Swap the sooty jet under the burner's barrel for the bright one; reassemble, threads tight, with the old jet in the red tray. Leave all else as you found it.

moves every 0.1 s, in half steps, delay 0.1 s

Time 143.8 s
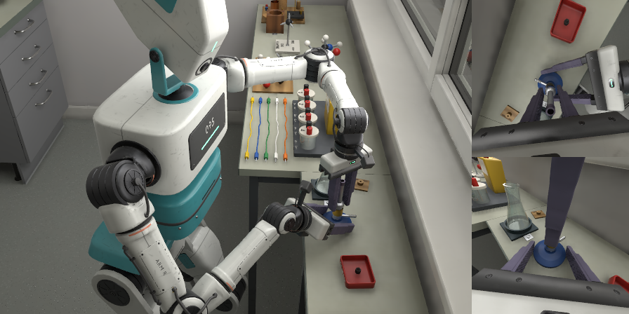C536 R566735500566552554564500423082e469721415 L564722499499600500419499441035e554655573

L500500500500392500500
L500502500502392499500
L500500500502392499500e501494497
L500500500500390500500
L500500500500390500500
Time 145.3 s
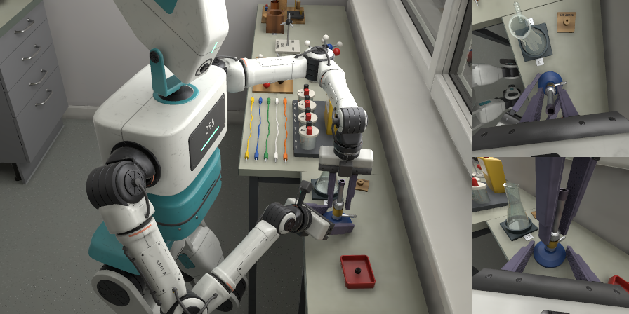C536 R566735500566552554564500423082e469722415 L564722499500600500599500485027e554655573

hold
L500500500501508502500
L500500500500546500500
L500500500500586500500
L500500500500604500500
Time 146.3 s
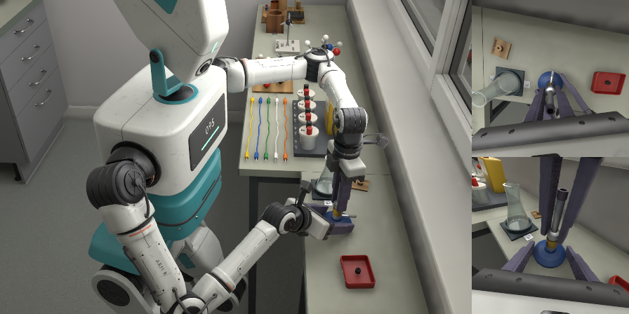C536 R566735500566552554564500423082e469722415 L564722499500600500504500400026e554656573

L500500500500608500500
L500500500500608500500
L500500500500608500500
L500500500500608500500
L499500498500608500500
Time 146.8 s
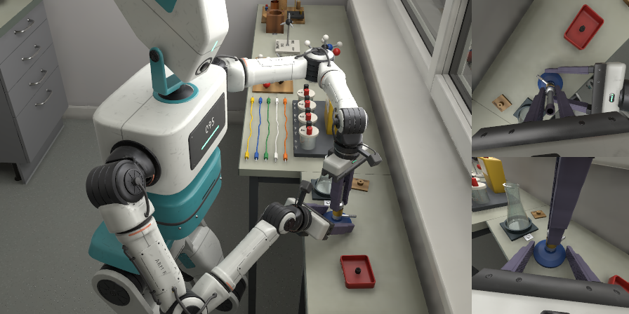C536 R566735500566552554564500423082e468721415 L564722499500600500416500446026e554656573

L499500498500608500500e501492502
L499500498498608501500
L499500498500608500500
L499500498500610500500
L499500498500610500500
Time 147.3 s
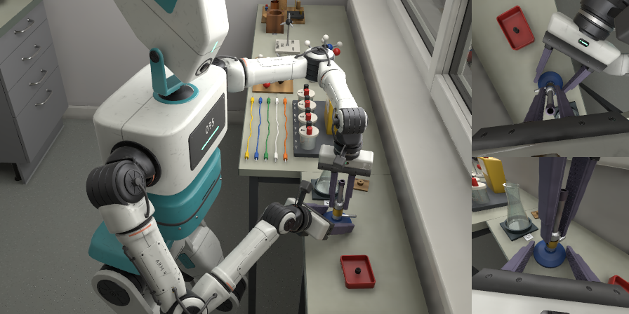C536 R566735500566552554564500423082e469722415 L564722499500600500411500545026e554655573

L499500498498608501500
L499500498498608501500
L499500498500608500500
L499500498500608500500e501492502
L499500498500608500500
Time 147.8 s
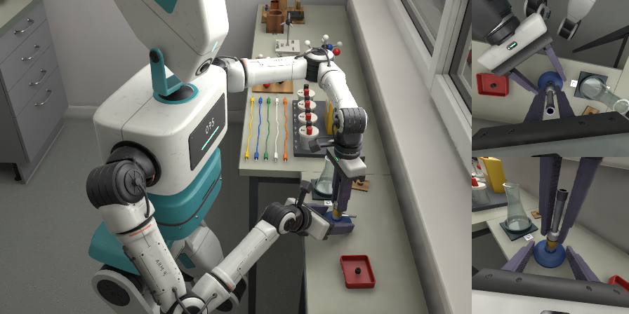C536 R566735500566552554564500423082e469722415 L564722499500600500494500600026e554655573

L500500500500608500500
L500500500500608500500
L500500500500608500500
L500500500500608500500
L500500500500600500510
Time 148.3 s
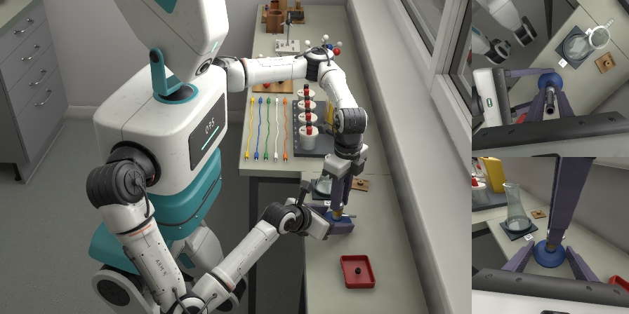C536 R566735500566552554564500423082e469722415 L564722499500600500583500556026e554655573

L500500500500564500509
L500500500500526500500
hold
hold
hold
hold
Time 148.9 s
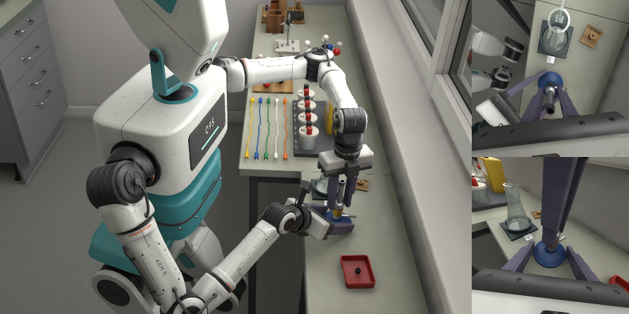C536 R566735500566552554564500423082e469722415 L564722499500600500596500529035e554655573

hold
L500500500500454500500
L500500500500408500500e501492502
L500500500500392500500
L500500500500390500500
L500500500500392500500
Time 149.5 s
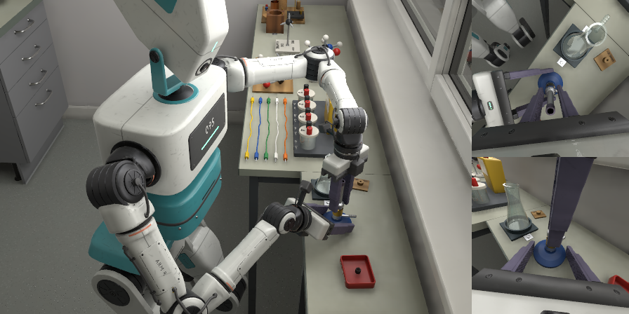C536 R566735500566552554564500423082e469722415 L564722499500600500557500582035e554655573

L500500500500392500500
L500500500500392500500
L500500500500392500500
L500500500500392500500
L500500500498392501500e500496500
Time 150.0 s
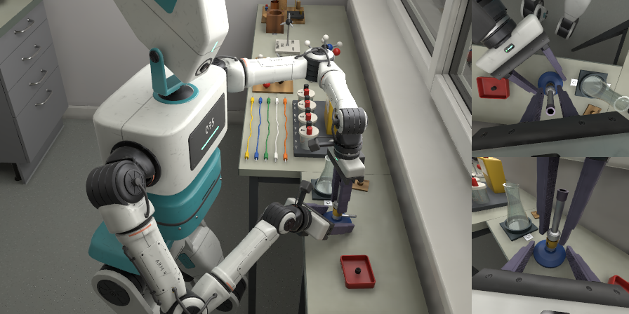C536 R566735500566552554564500423082e469722415 L564722499500600500458500591035e554656573

L500500500498390501500
L500500500500390500500
L500500500500392500500
L500500500500392500500
L500500500500392500500
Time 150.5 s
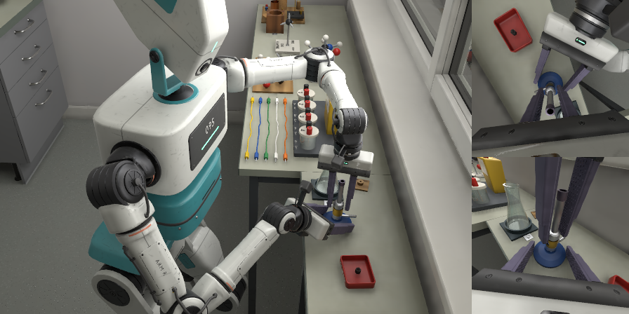C536 R566735500566552554564500423082e469722415 L564722499500600500400500510035e554656573

L500500500500392500500e500498500
L500500500500392500500
L500500500500392500500
L500502500500392500500e501496502
L500500500500392500500
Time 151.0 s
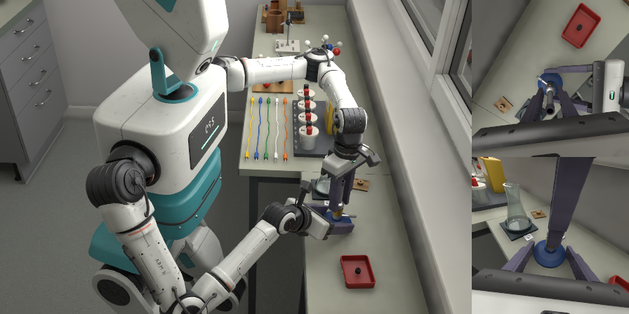C536 R566735500566552554564500423082e469722415 L564722499500600500441500419035e554655573

L500498500500392500500
L500500500500392500500
L500502500500390500500
L500500500500390500500
L500500500500392500500
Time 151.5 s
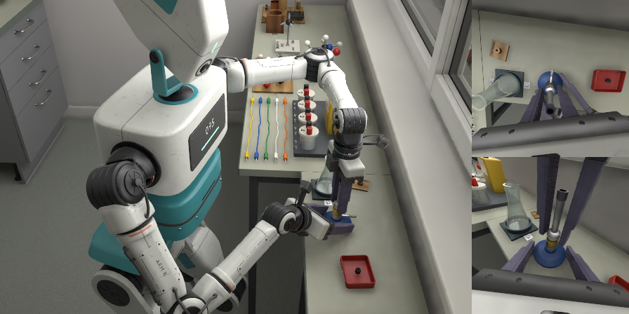C536 R566735500566552554564500423082e469722415 L564722499500600500541500409035e554656573

L500500500500392500500e500498500
L500500500500392500500
L500500500500400500500
L500500500501438502500
L500500500501478502500
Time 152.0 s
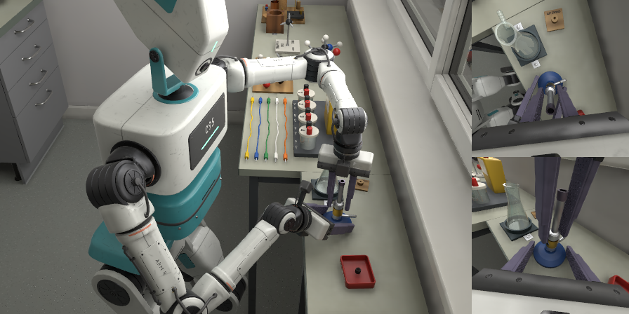C536 R566735500566552554564500423082e469721415 L564722499500600500598500481035e554656573

hold
L500500500500500500465
hold
hold
hold
hold
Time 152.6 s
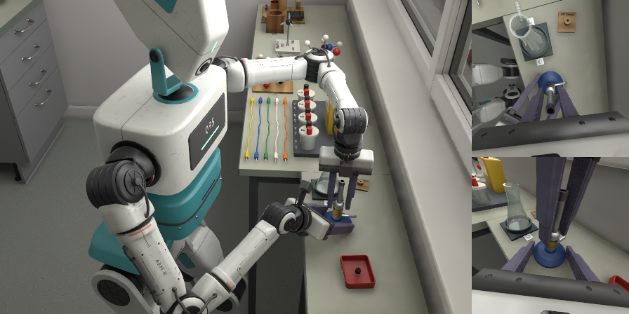C536 R566735500566552554564500423082e469721415 L564722499500600500599500486026e554656573

hold
L500500500500508500500
L500500500500548500500
L500500500500588500500
L500500500499604498500e500494500
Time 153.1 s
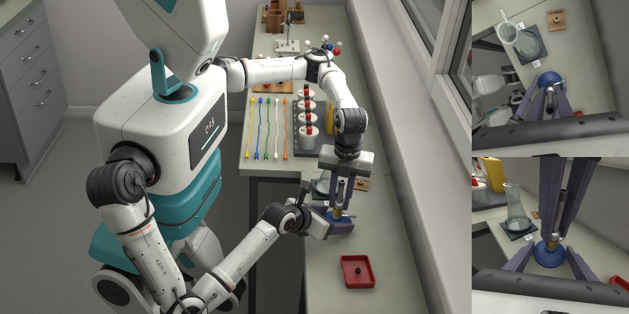C536 R566735500566552554564500423082e469721415 L564722499500600500588500452026e554656573

L500500500499608498500
L500500500500608500500
L502500499500608500500
L502500499498608501500
L502500499498608501500
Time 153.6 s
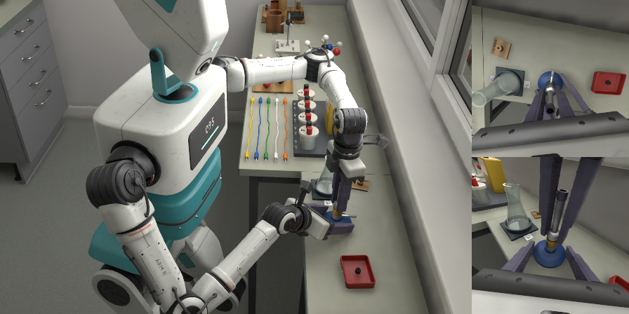C536 R566735500566552554564500423082e469721415 L564722499500600500504500400026e554656573

L502500499499608498500e500496500
L501500497499608498500
L501500497498608501500
L499500498498608501500
L499500498498608501500
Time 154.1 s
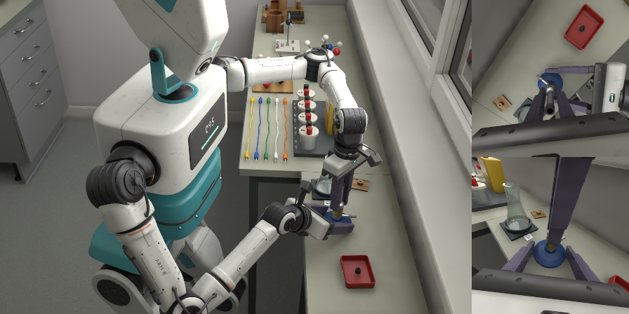C536 R566735500566552554564500423082e468721415 L564722499500600500416500446026e554656573

L499500498498608501500e500496500
L499500498498608501500
L499500498498608501500
L499500498500608500500
L499500498500608500500
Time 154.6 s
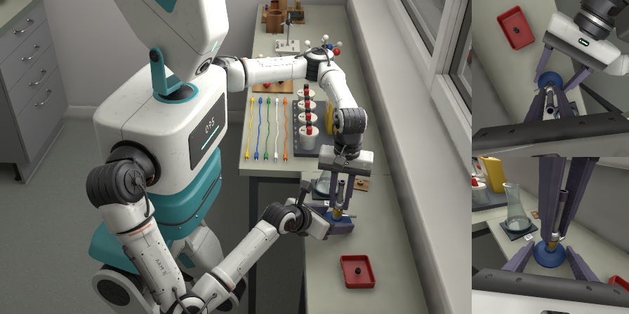C536 R566735500566552554564500423082e468721415 L565722499500600500411500545026e554655573

L499500498500608500500
L499500498500608500500
L499500498500608500500e501492502
L499500498500608500500
L499500498500608500500
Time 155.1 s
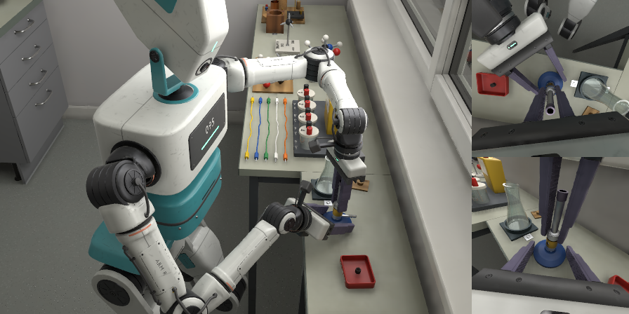C536 R566735500566552554564500423082e469721415 L565722499500600500483500598026e554655573

L497500499500608500500
L498500501500608500500
L500500500500608500500
L500502500500608500500
L500500500500602500510
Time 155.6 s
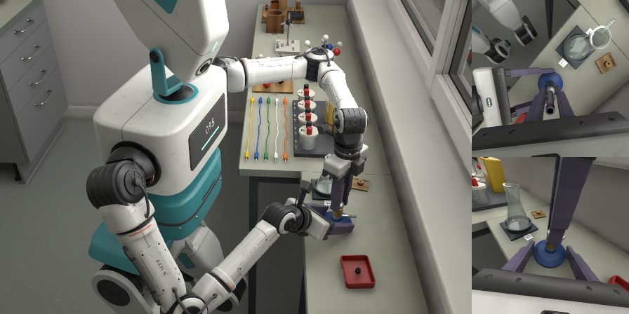C536 R566735500566552554564500423082e469722415 L565722499500600500582500557026e554655573

L500500500500566500509
L500500500500526500500
hold
hold
hold
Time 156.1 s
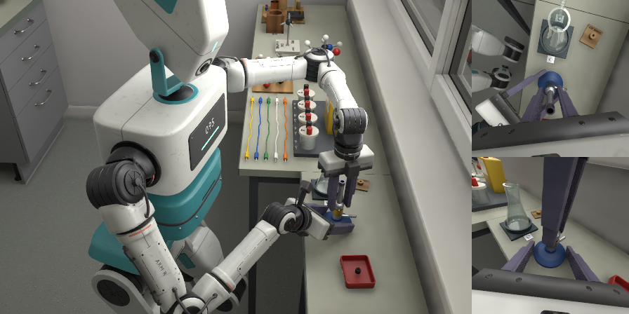C536 R566735500566552554564500423082e469722415 L564722499500600500595500530035e554656573

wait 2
L500500500500454500500e501490502
L500500500500408500500
L500500500502392499500
L500502500500392500500
L500500500500392500500
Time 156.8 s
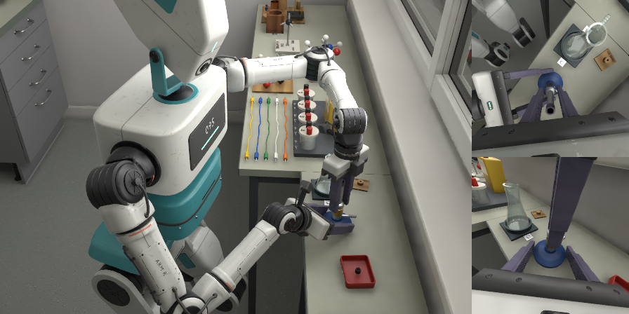C536 R566735500566552554564500423082e469722415 L564723498500600500557500582035e554655573

L501500502500390500500
L500500500500390500500
L500500500500392500500
L500500500500392500500e501494502
L500500500498392501500
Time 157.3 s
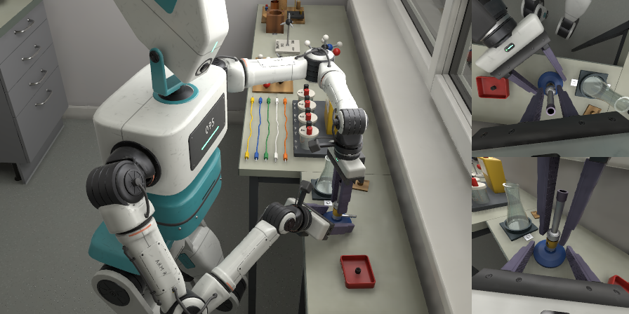C536 R566735500566552554564500423082e469722415 L565723499500600500468500595035e554656573

L500500500500392500500
L498500501500392500500
L500500500500392500500
L500500500500392500500
L500500500500392500500
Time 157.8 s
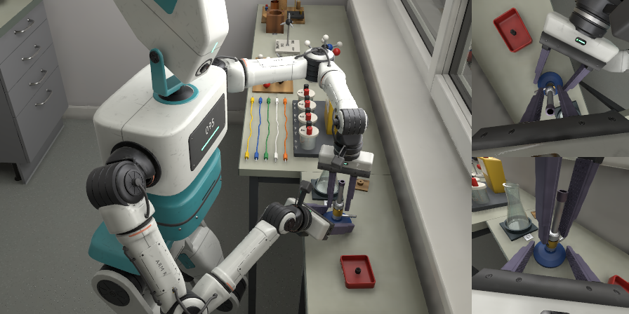C536 R566735500566552554564500423082e469722415 L564723499500600500400500510035e554656573

L500500500500392500500
L500500500500392500500e500496500
L500500500500392500500
L500500500500392500500
L500500500500392500500
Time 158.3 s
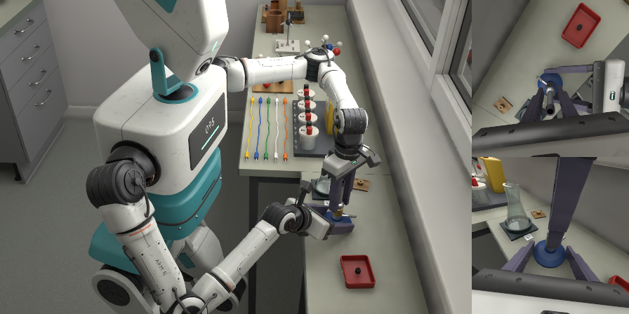C536 R566735500566552554564500423082e469721415 L564722499500600500441500419035e554656573

L500500500500392500500
L500500500502390499500e501494497
L500500500502390499500
L500500500500392500500
L500500500500392500500
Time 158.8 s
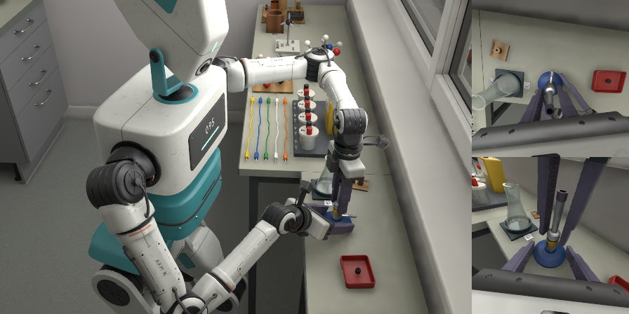C536 R566735500566552554564500423082e469722415 L564723499500600500541500409035e554655573

L500500500500392500500
L500500500500392500500
L500500500500400500500
L500500500500438500500
hold
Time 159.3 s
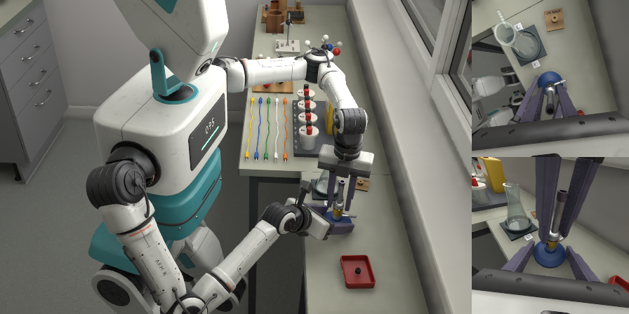C536 R566735500566552554564500423082e469722415 L564722499500600500598500481035e554656573

hold
L500500500500500500465
hold
hold
hold
hold
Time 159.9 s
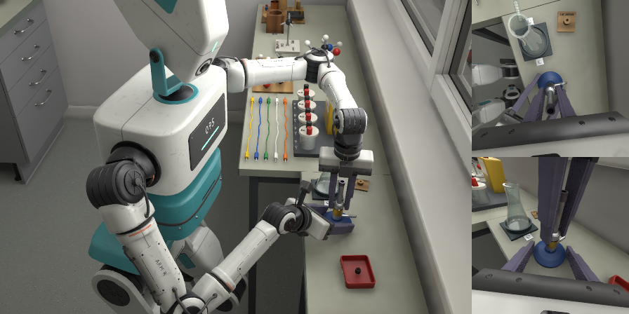C536 R566735500566552554564500423082e469722415 L564723499500600500599500485026e554656573

hold
L500500500500508500500
L500500500500546500500e501490497
L500500500500586500500
L500500500500604500500
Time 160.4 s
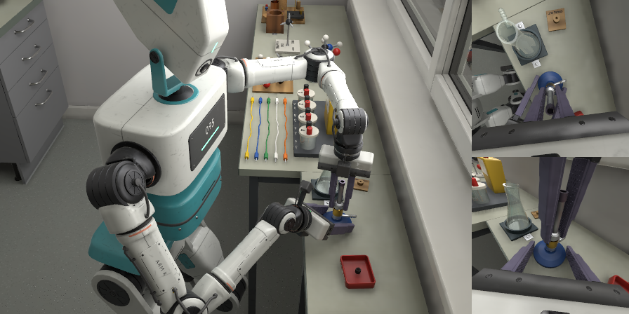C536 R566735500566552554564500423082e469722415 L564723499500600500588500453026e554655573

L500500500500608500500
L500500500500608500500
L500500500500608500500
L500500500500608500500
L502500499500608500500
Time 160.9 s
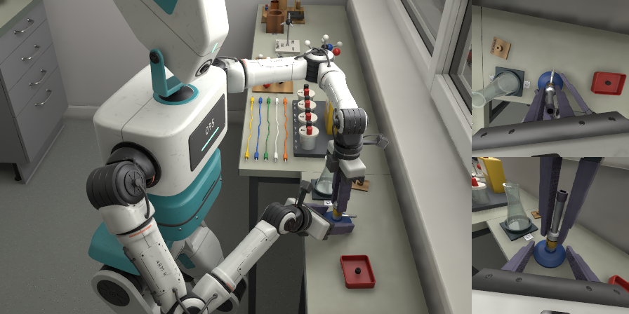C536 R566735500566552554564500423082e469722415 L564723499500600500504500400026e554656573

L502500499500608500500e500496500
L501500497500608500500
L499500498500608500500
L499500498498608501500
L499500498498608501500
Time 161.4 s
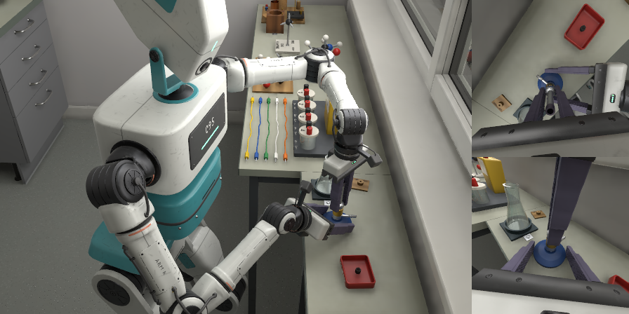C536 R566735500566552554564500423082e468721415 L564723499500600500416500446026e554656573

L499500498500608500500e501492502
L499500498498608501500
L499500498498608501500
L499500498500608500500
L499500498500608500500
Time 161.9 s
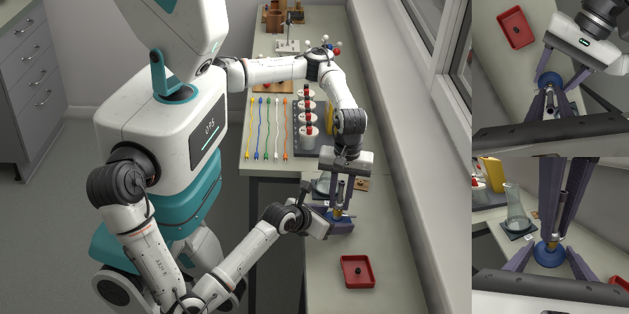C536 R566735500566552554564500423082e469722415 L565723499500600500410500544026e554655573

L499500498498608501500
L499500498498610501500
L499500498500610500500e501492497
L499500498500608500500
L499500498500608500500
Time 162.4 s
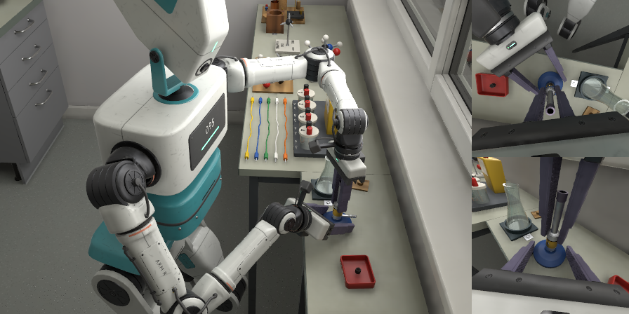C536 R566735500566552554564500423082e469722415 L565723499500600500493500600026e554655573

L499500498500608500500
L499500498500608500500
L499500498500608500500
L499500498500608500500
L500500500500602500510
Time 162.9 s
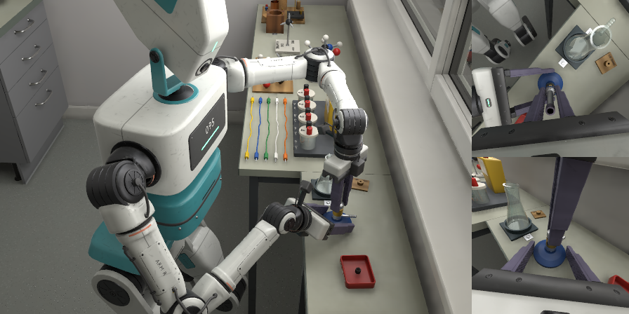C536 R566735500566552554564500423082e469722415 L565723499500600500576500565026e554655573

L500500500500566500509
L498500501500526500500
hold
hold
hold
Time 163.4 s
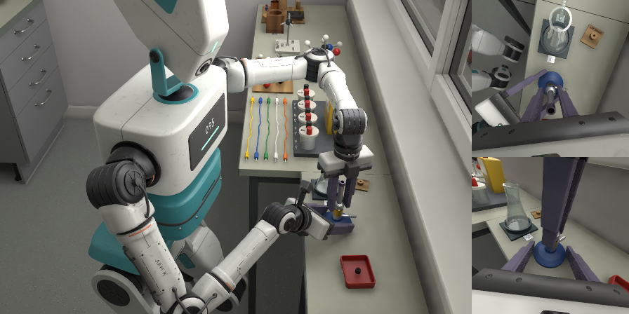C536 R566735500566552554564500423082e469722415 L564723499500600500595500530035e554656573

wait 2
L502500499500462500500e501492497
L502500499500422500500
L500500500500408500500
L500500500500414500500
L500500500500446500500
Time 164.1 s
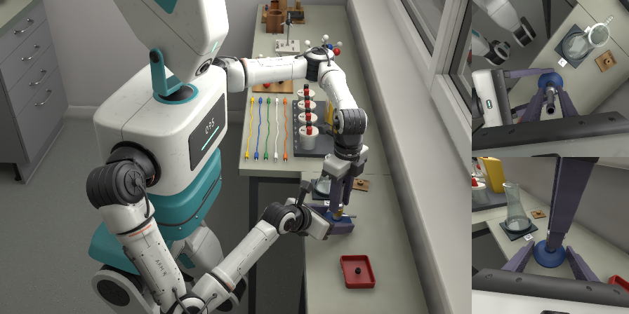C536 R566735500566552554564500423082e469722415 L565723498500600500559500580035e554655573

hold
hold
L500500500500500500465
hold
hold
hold
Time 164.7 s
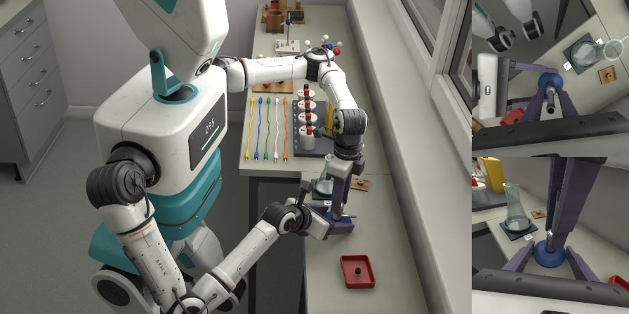C536 R566735500566552554564500423082e469722415 L564723498500600500552500585034e554655573

hold
hold
L500500500500506500500
L500500500500526500500
L500500500500542500500
L500500500500532500500
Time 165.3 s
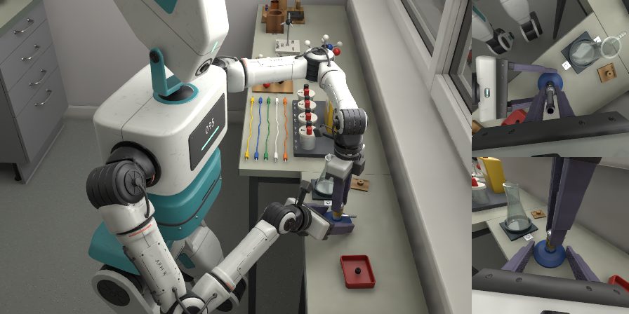C536 R566735500566552554563500423082e469722415 L565723499500600500562500578026e554655573

hold
hold
R500500500500498500520 L500500500500502500524
hold
hold
hold
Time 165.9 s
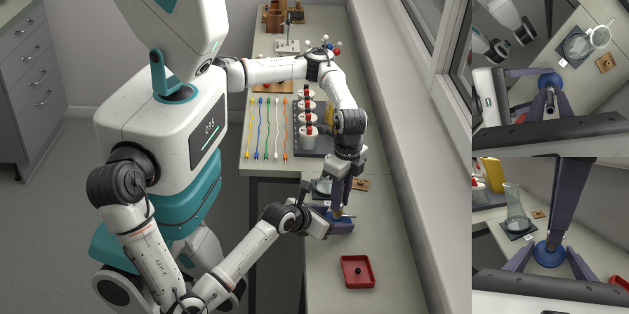C536 R566735500566552554563500423086e469722415 L565723499500600500569500572026e554655573

R500500500
hold
R497498499 L500496500
R491482492 L500474500
R483464485 L500448500
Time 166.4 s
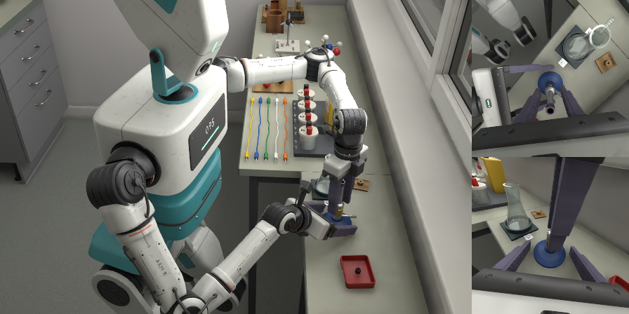C536 R565735500565553554564500423102e468721414 L565722499500600500570500572050e554654573

R469452474 L499424498
R458448465 L500410500
R455450464 L498402501
R458456467 L496406501500500500500e496454495
R469468474 L490434507493500492500e490464516
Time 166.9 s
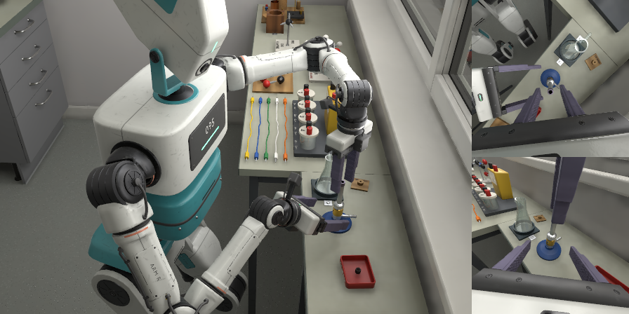C536 R556721491566552554564500423102e464719405 L564699499500600500570500572050e553643572

R480480483 L481464512488500481500
R489490493 L476482518483500474500
L474486517483500472500
L473488515483500474500
L475490514484500476500
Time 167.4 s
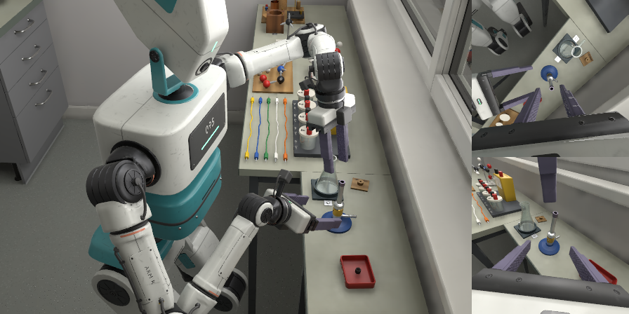C536 R552717488566552554564500423102e463718403 L559690502519597488569495572050e549641583

L481492512488500483500
L488494508493500490500
L494498502496500495500
hold
hold
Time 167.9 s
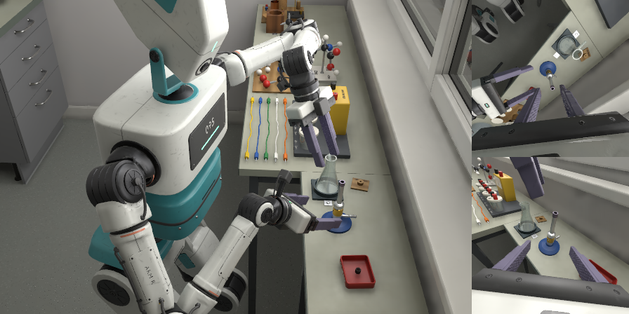C536 R552717488566552554564500423102e463718403 L555688505534592478568492573050e545642592

hold
hold
hold
hold
hold
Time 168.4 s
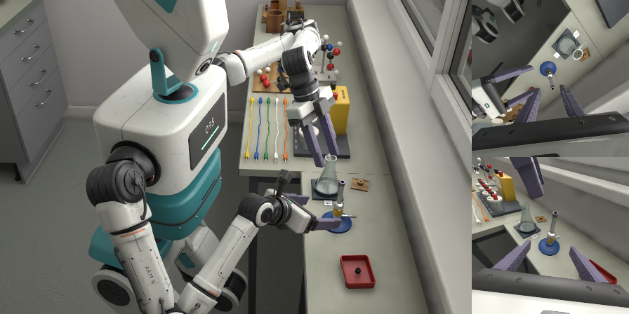C536 R552717488566552554564500423102e463718403 L555688505534592479568492573050e545642591

hold
hold
hold
hold
hold
